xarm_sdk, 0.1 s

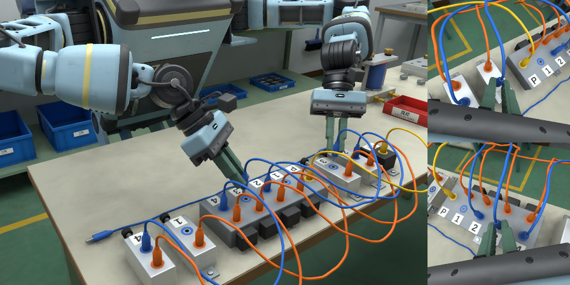R 581 -123 884, 52 37 -77, 58 -81 0, 11. L 597 127 883, 46 -45 -77, -69 -72 0, 12. Base. Camera 1040 -511 1274, -72 51 -47, 58 82 1
right.set_servo_cartesian([581.3, -123.1, 883.7, -179.9, -40.0, 35.5])
right.set_gripper_position(89)
left.set_servo_cartesian([597.5, 126.5, 882.7, 179.9, -40.0, -43.9])
left.set_gripper_position(89)
base.move(0.0, 0.0, 0.0)

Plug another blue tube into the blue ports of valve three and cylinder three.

right.set_servo_cartesian([581.3, -123.0, 883.8, -179.9, -40.0, 35.5])
right.set_gripper_position(4)
left.set_servo_cartesian([597.4, 126.5, 882.8, 179.9, -40.0, -43.9])
left.set_gripper_position(0)
